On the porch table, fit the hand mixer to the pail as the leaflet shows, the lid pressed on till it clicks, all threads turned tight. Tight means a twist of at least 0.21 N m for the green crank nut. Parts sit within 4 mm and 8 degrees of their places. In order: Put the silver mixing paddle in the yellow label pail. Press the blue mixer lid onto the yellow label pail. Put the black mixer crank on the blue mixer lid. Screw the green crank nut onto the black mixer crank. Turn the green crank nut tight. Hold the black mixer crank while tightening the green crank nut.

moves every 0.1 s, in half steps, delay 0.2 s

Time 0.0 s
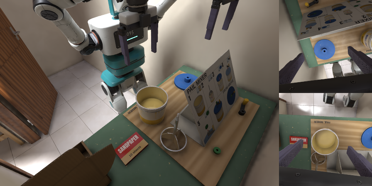C544 R499576380500600500578500563128e426523386 L585570412500600500422500437128e558528477

hold
R500494500 L500494500
R500480500e500482500 L500480500e500482500
R500464500e500464500 L500464500e500464500
R500456500e500456500 L500456500e500456500
R500460500e500458500 L500460500e500458500
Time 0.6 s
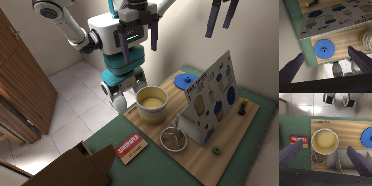C544 R499573380500600500578500563128e426522386 L585567412500600500422500437128e558527477

R500470500e498464499 L500470500e503462503
R500486500 L500484500e503480503
L500496500e500496500
hold
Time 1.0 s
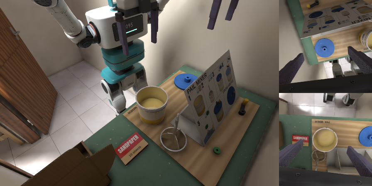C544 R499565381500600500578500563128e426513386 L585559412500600500422500437128e558518477

hold
hold
R507510485501512498460
R512520468504524495460
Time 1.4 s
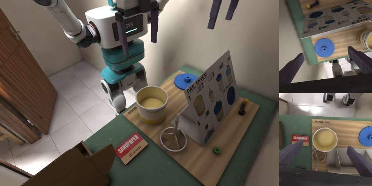C544 R499565380500600500578500563128e426512386 L585559412500600500422500437128e558517477

R518528457506532494460
R519532456506534494500
R519532456504534493500
R518530457504534493462e504512489
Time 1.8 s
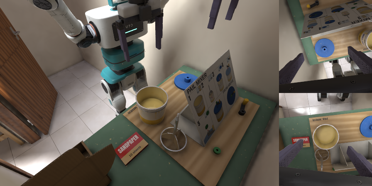C544 R502570374504600503588495547125e426514383 L585559412500600500422500437128e558517477

R518530457506536494500e508512488
R520530458508536494500e509516484
R520530458508534494500e509524478
R518530457508534494500e506530475
